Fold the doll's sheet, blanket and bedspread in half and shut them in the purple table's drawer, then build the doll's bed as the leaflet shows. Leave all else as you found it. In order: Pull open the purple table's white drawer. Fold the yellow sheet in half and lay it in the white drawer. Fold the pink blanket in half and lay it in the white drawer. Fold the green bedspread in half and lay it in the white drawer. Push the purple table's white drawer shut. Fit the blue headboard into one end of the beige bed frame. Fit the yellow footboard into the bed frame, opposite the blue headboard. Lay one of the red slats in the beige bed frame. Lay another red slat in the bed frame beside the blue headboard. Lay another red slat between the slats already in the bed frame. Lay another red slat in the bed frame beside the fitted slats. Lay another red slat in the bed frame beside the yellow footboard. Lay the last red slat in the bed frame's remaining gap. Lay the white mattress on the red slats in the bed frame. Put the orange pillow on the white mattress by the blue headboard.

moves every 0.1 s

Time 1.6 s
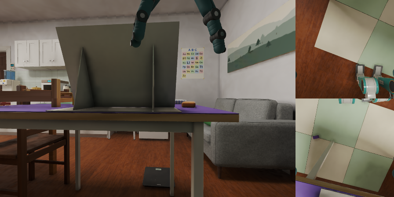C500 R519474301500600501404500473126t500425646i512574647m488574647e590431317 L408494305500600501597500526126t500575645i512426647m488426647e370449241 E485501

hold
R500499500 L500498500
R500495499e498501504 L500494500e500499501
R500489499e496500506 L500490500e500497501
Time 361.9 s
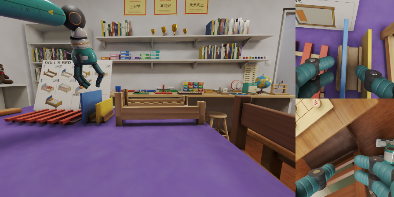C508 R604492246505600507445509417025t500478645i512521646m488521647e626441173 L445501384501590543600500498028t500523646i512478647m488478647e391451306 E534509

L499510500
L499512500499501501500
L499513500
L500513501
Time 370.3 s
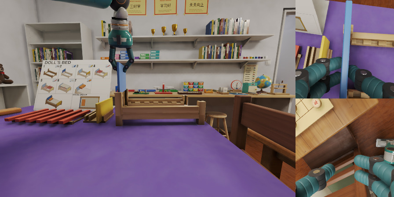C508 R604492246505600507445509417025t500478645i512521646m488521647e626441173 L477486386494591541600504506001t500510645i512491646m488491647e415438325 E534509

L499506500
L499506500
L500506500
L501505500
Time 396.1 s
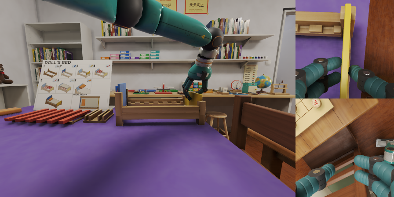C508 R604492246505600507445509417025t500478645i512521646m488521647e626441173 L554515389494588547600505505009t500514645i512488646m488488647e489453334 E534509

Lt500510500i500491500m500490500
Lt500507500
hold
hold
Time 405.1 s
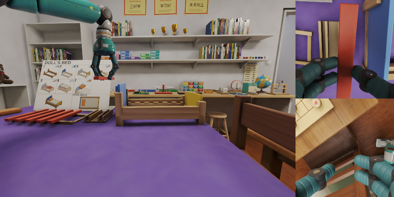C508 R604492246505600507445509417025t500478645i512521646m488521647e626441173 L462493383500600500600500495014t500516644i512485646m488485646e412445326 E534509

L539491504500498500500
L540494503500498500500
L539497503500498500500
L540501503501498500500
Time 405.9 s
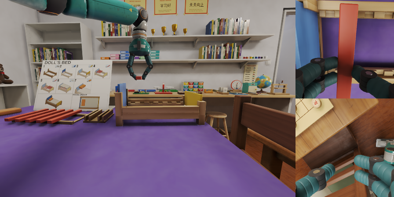C508 R604492246505600507445509417025t500478645i512521646m488521647e626441173 L498494386500600500600500502014t500516644i512485646m488485646e439444337 E534509

L534514503
L526517503501498500500
L518520502501499500500
L511526501
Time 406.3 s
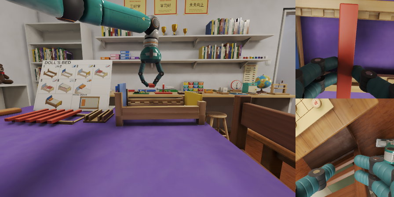C508 R604492246505600507445509417025t500478645i512521646m488521647e626441173 L508502387500600500600500504014t500516644i512485646m488485646e450447339 E534509

L508531501
L505531501
L503527500
L501520500
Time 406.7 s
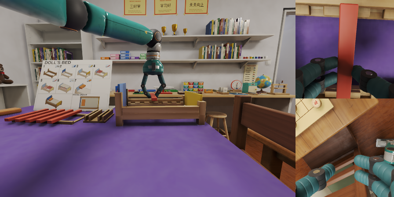C508 R604492246505600507445509417025t500478645i512521646m488521647e626441173 L510515387500600500600500504014t500516644i512485646m488485646e451452341 E534509

L501513500
hold
L500501500
hold
hold
L500500500
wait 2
L500501501
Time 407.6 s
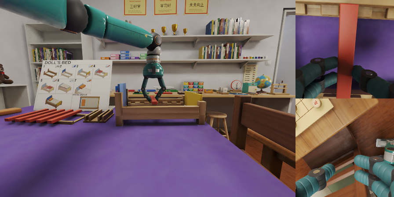C508 R604492246505600507445509417025t500478645i512521646m488521647e626441173 L510517388500600500600500504014t500516644i512485646m488485646e451454341 E534509

L499502501499499500500
L499502501
L499501502499500501500
hold
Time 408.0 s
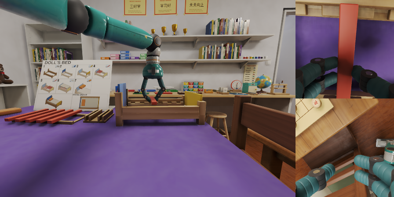C508 R604492246505600507445509417025t500478645i512521646m488521647e626441173 L510517388500600499600500505014t500516644i512485646m488485646e452454341 E534509

hold
L500500500
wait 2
L500501500
L500503500
L500505500
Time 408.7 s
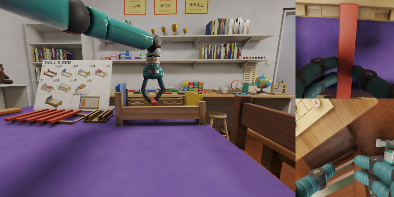C508 R604492246505600507445509417025t500478645i512521646m488521647e626441173 L510518388499600499600501504014t500516644i512485646m488485646e452455341 E534509

L500505500
L500505500
L500505500
L500504500
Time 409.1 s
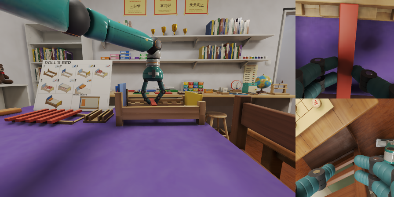C508 R604492246505600507445509417025t500478645i512521646m488521647e626441173 L510520388499600499600501504014t500516644i512485646m488485646e452456341 E534509

L500503500
L500502500
hold
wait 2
L500501500
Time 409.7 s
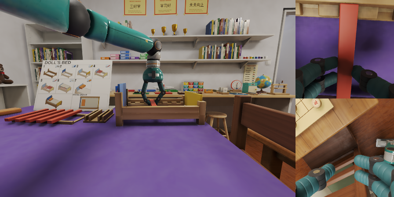C508 R604492246505600507445509417025t500478645i512521646m488521647e626441173 L510521388499600499600501504014t500516644i512485646m488485646e452456341 E534509

L500503500
L500504500t500483493i500515494
L500504500
L500504500
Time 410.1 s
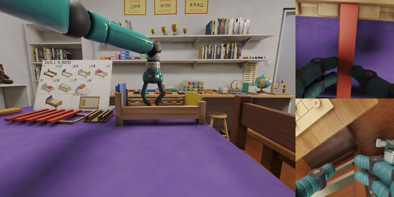C508 R604492246505600507445509417025t500478645i512521646m488521647e626441173 L510523388499600499600501504014t500516645i512485646m488485646e452457342 E534509

L500505500
L500504500501500499500
L500503500
L500500500500500500500
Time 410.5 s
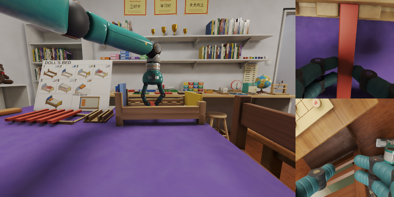C508 R604492246505600507445509417025t500478645i512521646m488521647e626441173 L510524388500600500600500504014t500516645i512485646m488485646e452457342 E534509

hold
hold
hold
hold
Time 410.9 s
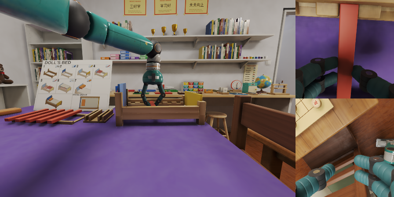C508 R604492246505600507445509417025t500478645i512521646m488521647e626441173 L510524388500600499600500504014t500516645i512485646m488485646e452457342 E534509

hold
Lt500491497i500508497m500508497
Lt500501500i500501500m500501500
Lt500501500i500498500m500498500
Lt500502500i500497500m500497500
hold
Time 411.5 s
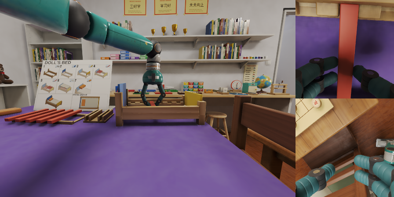C508 R604492246505600507445509417025t500478645i512521646m488521647e626441173 L510524388500600499600500504019t500519645i512483646m488483646e452457342 E534509

hold
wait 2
L500496500
L500490500
L500480500i500499500m500499500
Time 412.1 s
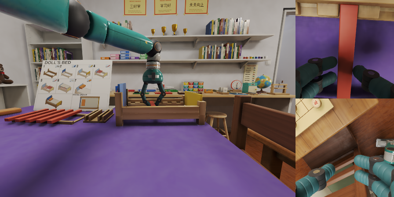C508 R604492246505600507445509417025t500478645i512521646m488521647e626441173 L510522388500600499600500504020t500519645i512482646m488482646e452456341 E534509

L500472500t500501500
L496463499i500498500
L492457498m500499500
L485457497t500501500
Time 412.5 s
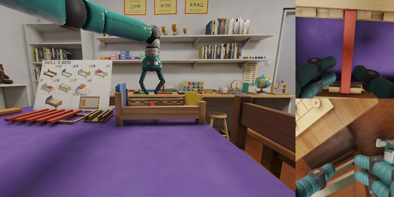C508 R604492246505600507445509417025t500478645i512521646m488521647e626441173 L508507388500600499600500504022t500520645i512480646m488481646e450450340 E534509

L478460497
L472469496
L467479496500501501500
L461485496500503503500
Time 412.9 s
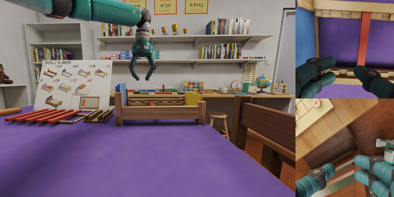C508 R604492246505600507445509417025t500478645i512521646m488521647e626441173 L496493386500600500600500504023t500521645i512480646m488480646e441445338 E534509

L456488496500504504500
L453492496500504504500
L452496496500504505500
L453500496499504505500
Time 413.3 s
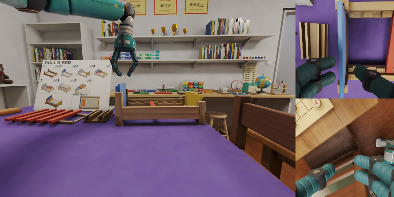C508 R604492246505600507445509417025t500478645i512521646m488521647e626441173 L479489385495600501600505499024t500521645i512480646m488480646e427444333 E534509

L453503496499503505500
L453507496500503505500
L453509496500503506500
L454512496499502506500
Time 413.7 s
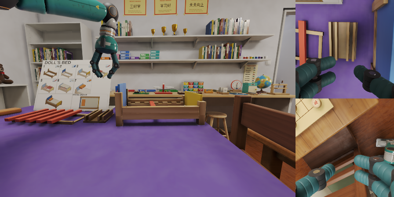C508 R604492246505600507445509417025t500478645i512521646m488521647e626441173 L456492383486599501599514493024t500521645i512480646m488480646e415445327 E534509

L456514496499502505500
L460515497500502504500
L465517497500501504500
L469522497500501504500
